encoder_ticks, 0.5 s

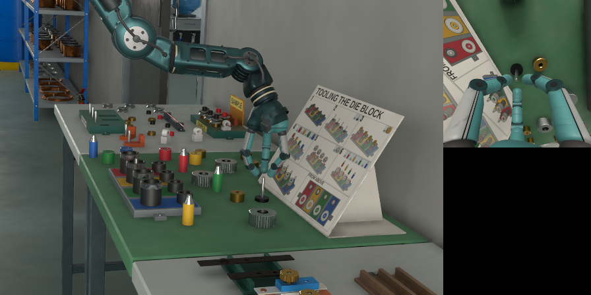R joints 4 28 58 -34 -62 -120, 569 -85 876, -1 0 -100, -59 81 0, 22, tips 0 -19 153, 17 10 152, -16 9 152. Torso joints 812. Base. Camera -26 -1562 1296, 31 92 -23, 95 -30 6
2089,2366,2706,1663,1337,681,22,0,-19,153,17,10,152,-16,9,152,812,0,0,2048

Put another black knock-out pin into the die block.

2090,2376,2638,1644,1386,719,22,0,-19,152,18,10,152,-16,10,153,812,0,0,2048
